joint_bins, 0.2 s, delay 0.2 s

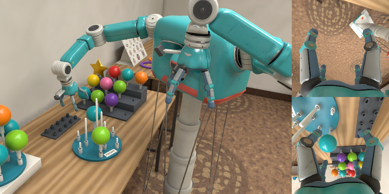R joints 56 58 -73 77 -96 90 -38, 425 -413 970, -34 -14 -93, -32 -91 25, 112, tips 0 -63 123, 62 0 123, 0 62 123, -62 0 123. L joints 78 69 -43 98 -79 116 -41, 440 331 1324, 0 0 -100, 0 -100 0, 126, tips 0 73 123, 73 0 123, 0 -73 123, -73 0 123. Torso joints 629. Base. Camera 934 735 1602, -59 -68 -43, -78 62 7

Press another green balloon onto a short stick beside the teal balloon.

113 149 128 144 128 116 123 226 128 128 128 128 128 128 128 128 128 128 128 128 128 128 128 128 128 128 128 255 128 128 128 128 128 128 128 128 128 128 128 128 128 128 128 128
